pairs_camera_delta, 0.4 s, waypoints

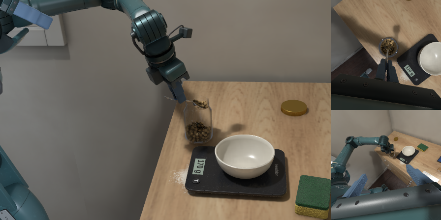R -235 -167 784, 54 22 81, 70 42 -58, 110. L 34 -34 1148, 32 69 65, 50 46 -74, 7. Camera 1572, -8 -86 -50

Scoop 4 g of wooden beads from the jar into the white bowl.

R: position x=+0 y=+0 z=+0 | L: position x=-16 y=+5 z=-8 rotation rx=+6.5 ry=+5.4 rz=-10.2 grip=-6
